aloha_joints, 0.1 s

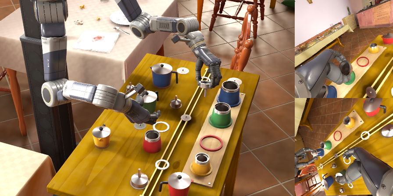R joints 60 20 -33 93 61 -100 58, 451 -225 190, 2 97 -23, 59 -20 -78, 70, tips 15 4 125, 24 90 126, 7 90 125, -10 40 66, -22 39 59. L joints 11 35 -38 80 31 -54 8, 600 -14 178, 13 -34 -93, -89 37 -26, 43, tips 16 -15 125, 24 -73 126, 6 -73 125, -10 -43 56, -22 -42 51. Torso joints 644. Base. Camera 908 -1452 1159, -29 76 -59, 93 36 0
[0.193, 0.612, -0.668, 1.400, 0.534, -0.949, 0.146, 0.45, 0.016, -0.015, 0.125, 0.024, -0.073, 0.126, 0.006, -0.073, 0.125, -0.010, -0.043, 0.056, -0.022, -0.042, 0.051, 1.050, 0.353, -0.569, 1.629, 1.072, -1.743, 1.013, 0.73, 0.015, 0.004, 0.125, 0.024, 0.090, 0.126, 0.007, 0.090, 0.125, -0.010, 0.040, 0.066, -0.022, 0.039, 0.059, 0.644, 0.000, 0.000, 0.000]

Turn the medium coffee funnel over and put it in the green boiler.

[0.065, 0.796, -0.680, 1.165, 0.409, -1.044, 0.268, 0.30, 0.016, -0.028, 0.123, 0.023, -0.066, 0.124, 0.006, -0.066, 0.123, -0.010, -0.043, 0.056, -0.021, -0.041, 0.052, 1.071, 0.392, -0.635, 1.698, 0.886, -1.751, 1.117, 0.74, 0.015, 0.004, 0.125, 0.024, 0.090, 0.126, 0.007, 0.090, 0.126, -0.010, 0.040, 0.066, -0.021, 0.040, 0.060, 0.644, 0.000, 0.000, 0.000]
